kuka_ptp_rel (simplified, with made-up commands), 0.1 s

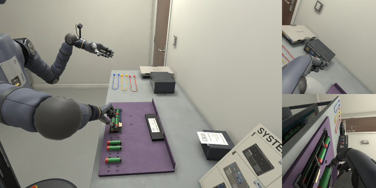R joints 88 31 -124 118 -7 -41 47, 506 -6 59, 71 1 -70, 8 99 11, 40, tips 15 9 124, 15 84 126, 7 44 63, -10 42 57, -22 42 51. L joints 7 43 31 135 56 -80 86, 483 341 327, 60 -69 -41, -73 -68 8, 96, tips 15 12 123, 21 -106 124, 4 -106 125, -13 -107 122, -28 -104 102. Torso joints 737. Camera 459 -713 566, 22 87 -44, 97 -22 4

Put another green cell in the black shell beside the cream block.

R: PTP_REL {A1 -0.13, A2 -0.21, A3 0.03, A4 -0.14, A5 0.02, A6 -0.10, A7 -0.01}
R: GRIP(24.6)
L: PTP_REL {A1 -0.05, A2 -0.04, A3 0.06, A4 -0.13, A5 0.06, A6 0.07, A7 -0.14}
